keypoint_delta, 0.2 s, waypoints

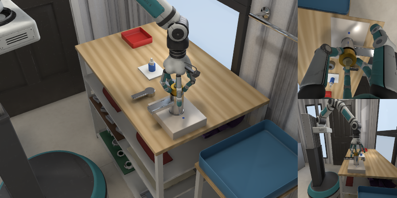R 75 772 965, 0 100 0, -96 0 29, 43, tips 0 -29 146, 89 -29 145, 18 24 147, -18 24 146, -89 -29 145. Base. Camera 937, -3 65 76, 100 4 0

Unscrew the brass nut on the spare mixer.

R500500500502501491497500507t500498499i500500500m502503499r498503499l500500500 B500500500
